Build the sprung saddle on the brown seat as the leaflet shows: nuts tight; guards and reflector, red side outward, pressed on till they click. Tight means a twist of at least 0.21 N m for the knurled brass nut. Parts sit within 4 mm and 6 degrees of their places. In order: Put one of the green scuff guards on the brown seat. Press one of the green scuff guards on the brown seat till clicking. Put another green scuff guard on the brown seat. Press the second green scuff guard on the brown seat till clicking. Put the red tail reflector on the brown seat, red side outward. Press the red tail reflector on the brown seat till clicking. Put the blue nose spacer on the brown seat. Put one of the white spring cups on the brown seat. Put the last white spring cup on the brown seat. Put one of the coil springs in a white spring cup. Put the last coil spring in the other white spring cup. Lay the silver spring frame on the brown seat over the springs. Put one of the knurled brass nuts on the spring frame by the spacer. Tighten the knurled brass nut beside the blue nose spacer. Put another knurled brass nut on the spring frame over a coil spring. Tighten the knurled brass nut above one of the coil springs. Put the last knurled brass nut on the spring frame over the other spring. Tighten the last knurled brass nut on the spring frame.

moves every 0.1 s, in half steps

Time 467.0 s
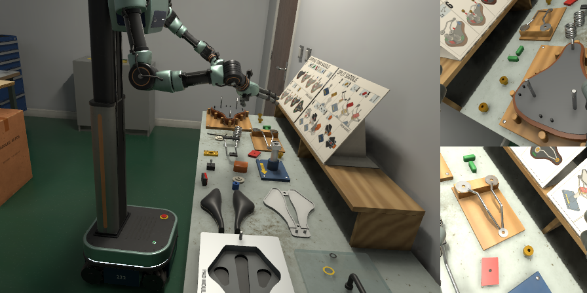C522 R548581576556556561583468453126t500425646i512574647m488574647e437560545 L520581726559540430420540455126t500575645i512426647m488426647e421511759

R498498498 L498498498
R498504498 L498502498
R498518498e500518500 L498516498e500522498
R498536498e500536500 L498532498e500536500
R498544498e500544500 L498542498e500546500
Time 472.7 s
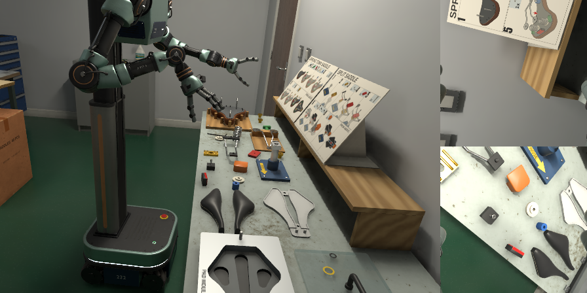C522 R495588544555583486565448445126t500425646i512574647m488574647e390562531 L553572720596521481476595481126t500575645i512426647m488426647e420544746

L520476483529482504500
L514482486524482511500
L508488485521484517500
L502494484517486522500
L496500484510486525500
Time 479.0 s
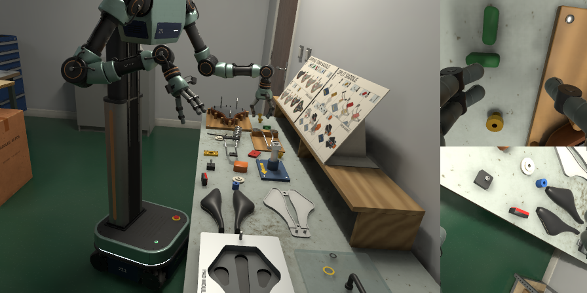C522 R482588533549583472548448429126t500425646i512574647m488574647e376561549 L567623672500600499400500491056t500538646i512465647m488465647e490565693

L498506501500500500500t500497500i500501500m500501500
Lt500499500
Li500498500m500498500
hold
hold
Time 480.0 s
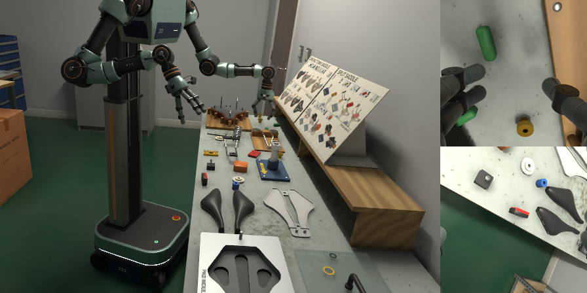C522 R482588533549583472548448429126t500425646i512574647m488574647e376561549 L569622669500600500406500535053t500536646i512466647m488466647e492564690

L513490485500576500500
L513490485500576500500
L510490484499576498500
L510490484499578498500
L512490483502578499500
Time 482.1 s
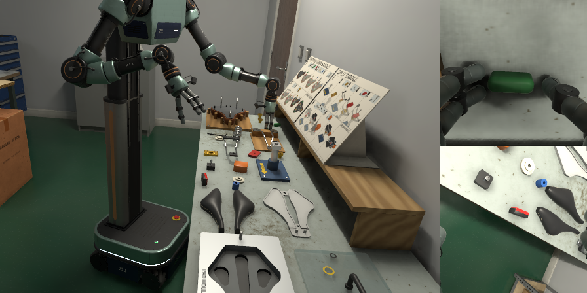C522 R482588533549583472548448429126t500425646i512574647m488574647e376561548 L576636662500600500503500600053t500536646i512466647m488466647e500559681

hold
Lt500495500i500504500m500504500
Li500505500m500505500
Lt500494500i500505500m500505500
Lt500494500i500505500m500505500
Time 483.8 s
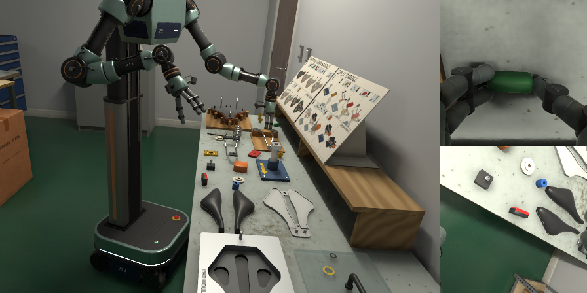C522 R481588533549583472548448429126t500425646i512574647m488574647e376561549 L575636662501600500503500600035t500526646i512474646m488473647e500559681

L498484501i500506499
L497468503
L493448510500500496500
L485434520500498489500t500491497m500507498
L474438534500498480500i500507498m500508498
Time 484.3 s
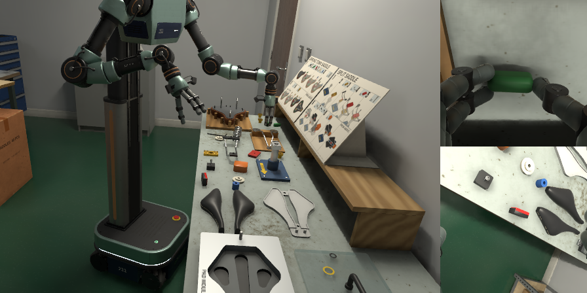C522 R482588533549583472548448429126t500425646i512574647m488574647e376561548 L574626664505600500502500600035t500526645i512474646m488473647e495563685

L464450547498498472500t500490497
L456452557499498468500
L452448563500498465500
L450446569500500471500
L448448574498500481500
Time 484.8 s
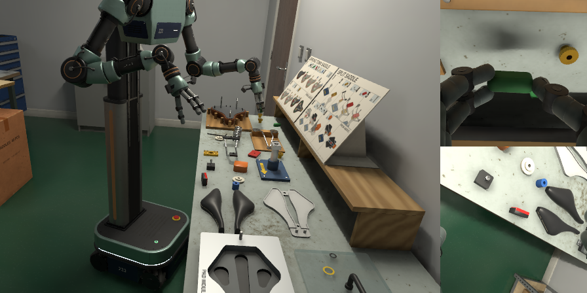C522 R481588533549583472548448429126t500425646i512574647m488574647e376561548 L564612679532595500501500600035t500525645i512474646m488473647e472569707

L447450577498498496500
L446454579499498512500
L450462575500498524500
L459472565500498533500
L464474560499498538500
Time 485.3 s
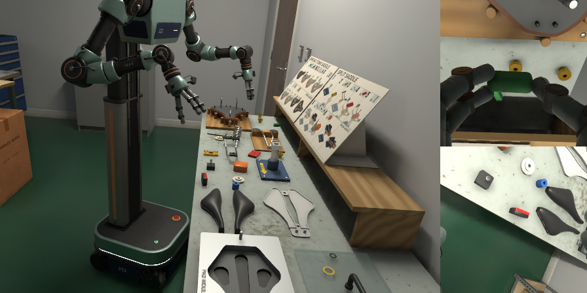C522 R481588533549583472548448429126t500425646i512574647m488574647e376561548 L550601698521598500500500600035t500525645i512474646m488473647e471551740

L465476558501498537500
L472492545500500529500
L483516525498500516500
L490522511
L495510502502500504500
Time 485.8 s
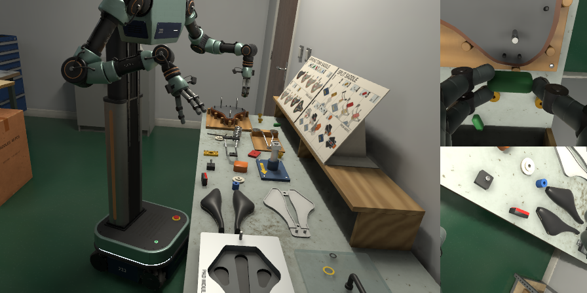C522 R482588533549583472548448429126t500425646i512574647m488574647e376561549 L544602708500600499499501600035t500525645i512474646m488473647e475542746

hold
hold
hold
hold
L498516501499498498500
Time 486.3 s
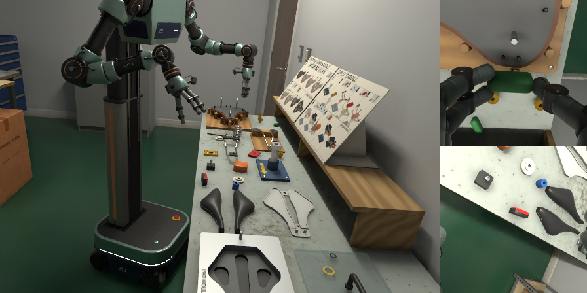C522 R482588533549583472548448429126t500425646i512574647m488574647e376561549 L544602708499600500499500600035t500525645i512474646m488473647e475544745

L498534501498496496500
L497546499
L497548499
L497546499
L497540499
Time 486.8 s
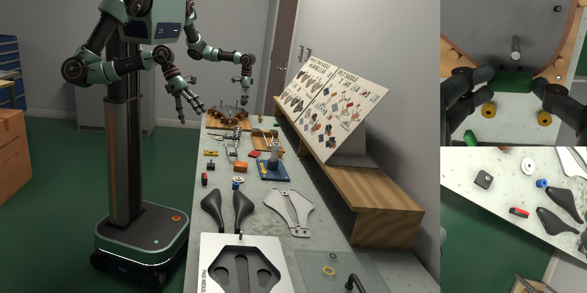C522 R482588533549583472548448429126t500425646i512574647m488574647e376561549 L544615708500600499497501600035t500525645i512474646m488473647e471551740

L500522500
hold
L498498501
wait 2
L497504499
L496510500501502497500
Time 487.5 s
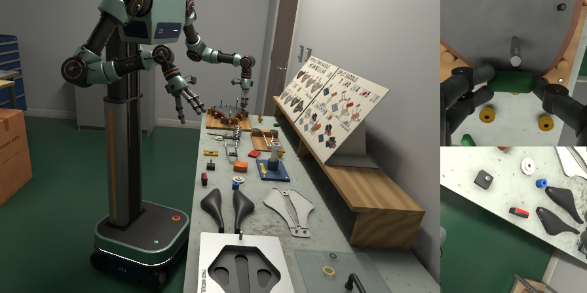C522 R482588533549583472548448429126t500425646i512574647m488574647e376561549 L544617708500600500497501600035t500525645i512474646m488473647e470553738

L497514499
L497512499
L497512499
L497510499
L498506501
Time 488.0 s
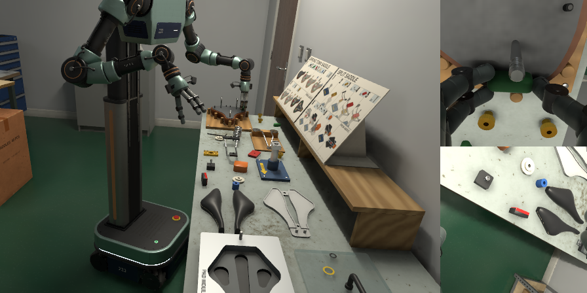C522 R482588533549583472548448429126t500425646i512574647m488574647e376561549 L544621708501600500498500600035t500525645i512474646m488473647e469555736

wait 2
Lt500495499i500504499m500504499
Lt500499500i500501500m500501500
Lt500502500i500499500m500499500
Lt500503500i500497500m500497500
Lt500504500i500496500m500496500
Lt500505500i500495500m500495500
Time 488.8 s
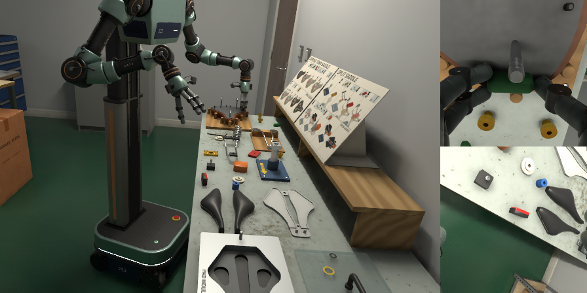C522 R481588533549583472548448429126t500425646i512574647m488574647e376561549 L544621708502600500498500600041t500529646i512471646m488470647e469555736

Lm500497500
L497498499m500499500
hold
hold
L499488498
L498470496
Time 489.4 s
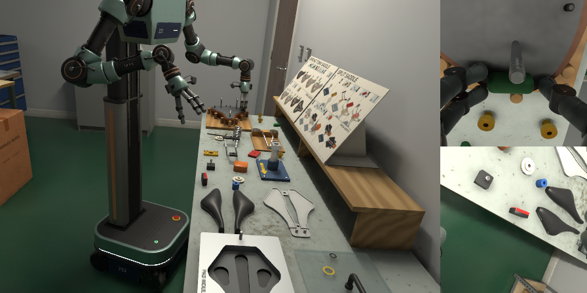C522 R482588533549583472548448429126t500425646i512574647m488574647e376561549 L544621708501600500498500600048t500533646i512468646m488468647e469555736

L499466483
L499480459
L498496452
L499506463
L498512481
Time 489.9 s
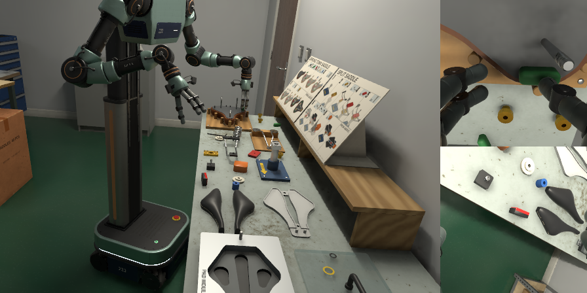C522 R482588533549583472548448429126t500425646i512574647m488574647e376561549 L544617699502600500498500600048t500533646i512468646m488468647e470559730

L498516495
L497518499
L498524501
L498530501
L498534501
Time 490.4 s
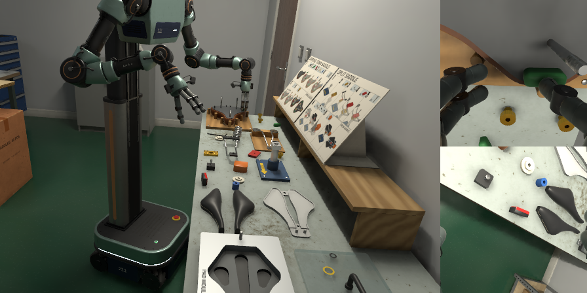C522 R481588533549583472547448429126t500425646i512574647m488574647e376561549 L544619699502600502498498600048t500533644i512468646m488468647e470561727

L498536501t500500502
hold
hold
L499520503t500500503
L499506503
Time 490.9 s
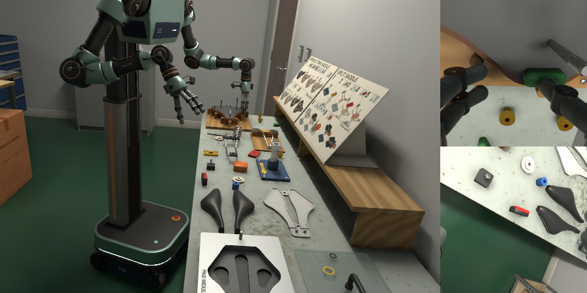C522 R481588533549583472547448429126t500425646i512574647m488574647e376561549 L544619698502600504498496600048t500533645i512468646m488468647e470562726

L497492503
L497482503
L499482503
Lt500500499
hold
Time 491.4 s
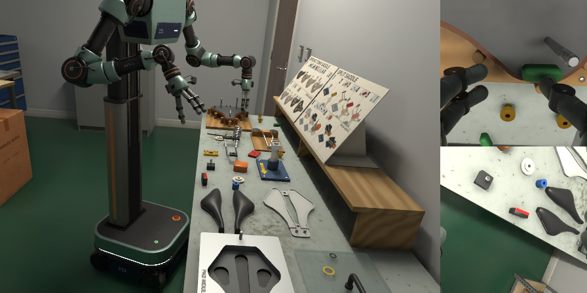C522 R482588533549583472548448429126t500425646i512574647m488574647e377561548 L545616699502600500498500600048t500533647i512468646m488468647e471559730

hold
L498474501t500494499i500504500m500504500
L500450500501500497500m500505500
L515442493501496488500t500495500i500504500m500505500
L528454485502490479500t500496500i500504500m500505500
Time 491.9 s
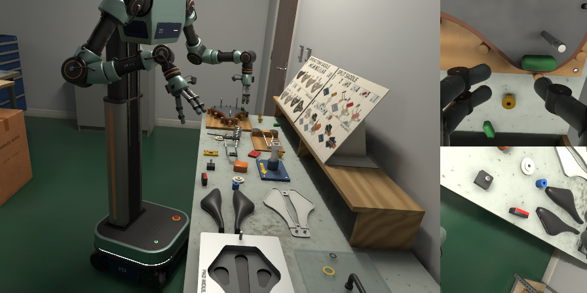C522 R482588533549583472548448429126t500425646i512574647m488574647e376561549 L546608698505600501497500600039t500528645i512471646m488472647e472556734

L541478479503488472500i500504500m500504500
L548500474502486466500t500497500i500502500
L551516473501486464500t500492498i500506499m500506499
L554524474504484465500t500498500i500501500m500501500
L561532470505482467500t500502500
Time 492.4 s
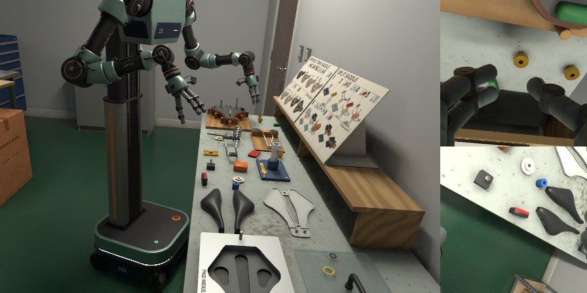C522 R481588533549583472548448429126t500425646i512574647m488574647e376561549 L560608692533594505484500599027t500521645i512477646m488478646e470564723

L568542467506480469500t500504501i500499501
L572550465507480473500
L568558467507480477500m500499500
L548558476506486484500
L527550486504492489500
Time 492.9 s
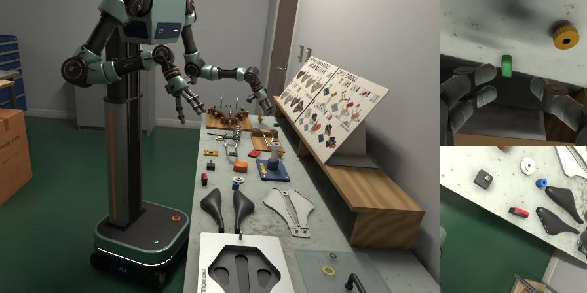C522 R482588533549583472548448429126t500425646i512574647m488574647e376561549 L578622684550585517467500595032t500525645i512476647m488476646e473571699

L508530494
hold
hold
hold
L513510505
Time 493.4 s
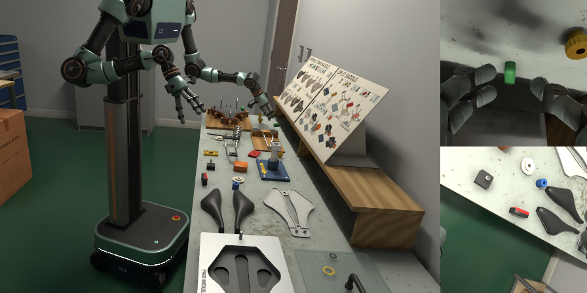C522 R481588533549583472548448429126t500425646i512574647m488574647e376561549 L579625683552584519466500594032t500525645i512476647m488476646e473572696

L526520508
L534526511500498500500
L536530512
L536526512
L531522510
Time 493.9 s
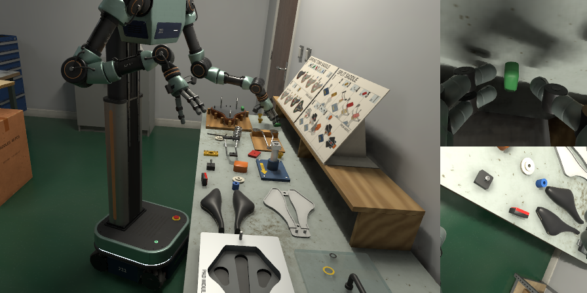C522 R482588533549583472548448429126t500425646i512574647m488574647e376561549 L588633686551584519465500594032t500525645i512476647m488476646e482569694

L523518507
L518514505
L511506504
hold
hold
